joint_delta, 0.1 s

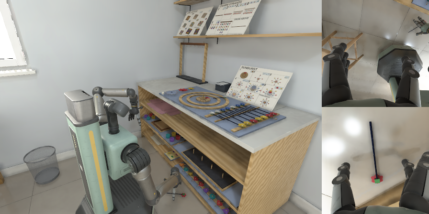R joints 7 3 -11 79 -43 -82 13, 473 -133 39, 3 3 -100, 77 63 4, 126, tips 0 -74 146, 23 103 129, 0 72 147, -23 100 131. L joints 161 52 -139 121 -84 39 -127, 410 330 585, 0 0 -100, 0 -100 0, 126, tips 0 76 145, 23 -74 147, 0 -74 147, -23 -74 147. Torso joints 158. Base. Camera -323 -897 1308, 60 70 -38, 76 -65 -2

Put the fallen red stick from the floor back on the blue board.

R498502490500506505503488t500509499i500500500m500491500r500502498 B500500500
